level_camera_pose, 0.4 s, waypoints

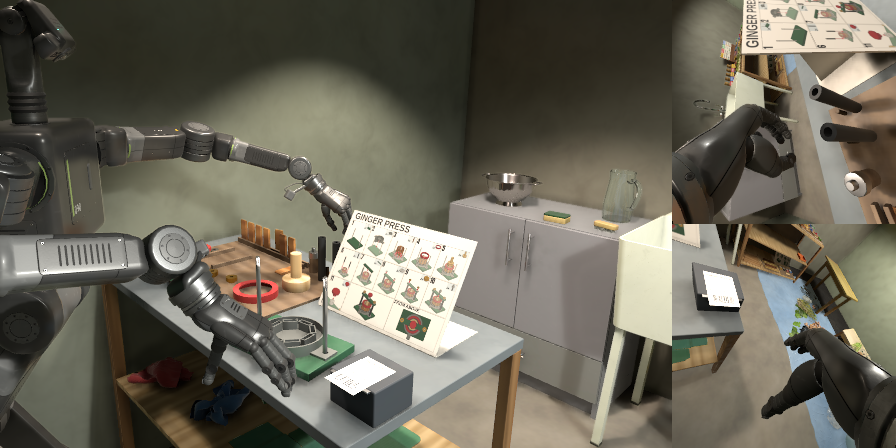R -126 443 704, 0 100 0, 100 0 -4, 96, tips 15 -12 123, 21 106 124, 4 106 125, -13 107 122, -28 104 102. L 16 476 1584, 18 92 35, -87 -1 48, 22, tips 15 -28 124, 23 -65 125, 6 -65 126, -10 -40 66, -21 -39 59. Base. Camera 1434, 0 28 96, 100 -1 0
R469611426500600500600500496096t500500500i500500500m500500500r500500500l500500500 L504619646518592535413499548022t500500500i500500500m500500500r500500500l500500500 B500500500

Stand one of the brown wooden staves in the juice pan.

L506630650520591536412500548023l499500500
